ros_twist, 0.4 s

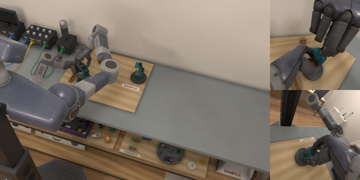R 536 -66 964, -1 0 -100, -67 74 1, 24, tips 15 27 125, 23 66 126, 7 66 125, -10 40 66, -21 39 60. L 539 -58 881, -26 -75 -61, -95 32 0, 28, tips 16 -26 124, 24 -68 125, 6 -70 125, -10 -43 56, -22 -42 50. Base. Camera -529 -680 2255, 60 17 -78, 31 -95 3

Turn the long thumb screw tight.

right_twist: {linear: {x: 0.000, y: -0.002, z: 0.002}, angular: {x: 0.00, y: 0.00, z: 0.00}}
right_gripper: {position: 0.013}
right_thumb: {thumb_x: 0.000, thumb_y: 0.015, thumb_z: 0.000}
right_index: {index_x: 0.000, index_y: -0.015, index_z: 0.000}
right_middle: {middle_x: 0.000, middle_y: -0.013, middle_z: 0.000}
right_ring: {ring_x: 0.000, ring_y: 0.000, ring_z: 0.000}
right_little: {little_x: 0.000, little_y: 0.000, little_z: 0.000}
left_twist: {linear: {x: 0.000, y: -0.001, z: 0.000}, angular: {x: 0.00, y: 0.00, z: 0.00}}
left_gripper: {position: 0.013}
left_thumb: {thumb_x: 0.000, thumb_y: 0.000, thumb_z: 0.000}
left_index: {index_x: 0.000, index_y: 0.000, index_z: 0.000}
left_middle: {middle_x: 0.000, middle_y: 0.000, middle_z: 0.000}
left_ring: {ring_x: 0.000, ring_y: 0.000, ring_z: 0.000}
left_little: {little_x: 0.000, little_y: 0.000, little_z: 0.000}
cmd_vel: {linear: {x: 0.000, y: 0.000}, angular: {z: 0.000}}
